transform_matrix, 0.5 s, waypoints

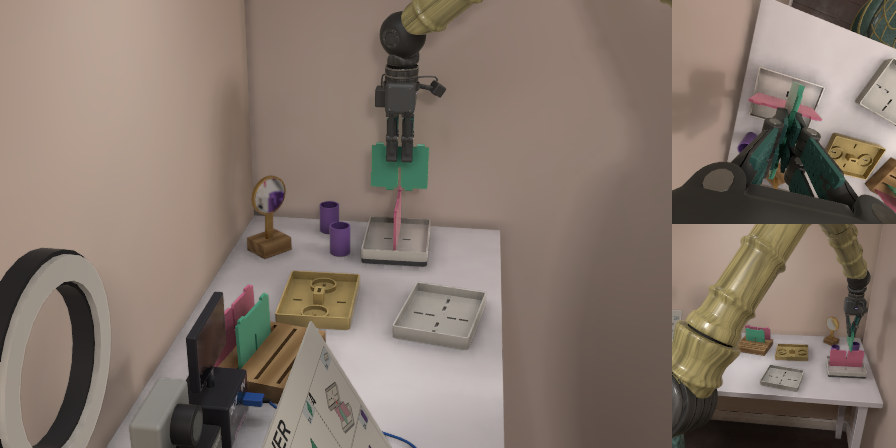R 756 -523 206, 0 0 -100, -22 97 0, 4. Base. Camera 281 1058 765, 33 -86 -40, -93 -36 0
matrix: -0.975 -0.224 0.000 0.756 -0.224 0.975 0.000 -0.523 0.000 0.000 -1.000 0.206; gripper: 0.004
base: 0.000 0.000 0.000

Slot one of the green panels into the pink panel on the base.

matrix: -0.972 -0.234 0.002 0.757 -0.234 0.972 -0.002 -0.518 -0.002 -0.002 -1.000 0.150; gripper: 0.000
